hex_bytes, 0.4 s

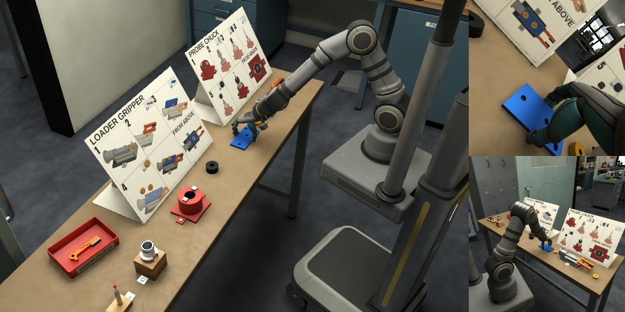R 42 1037 1251, 0 100 0, -88 0 47, 56, tips 13 4 105, 18 71 105, 3 72 105. Base. Camera 1048, 0 67 74, 100 -1 0

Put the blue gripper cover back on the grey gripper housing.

80280977380080080087280A8777F58017A67F37FF7C77F4800800800
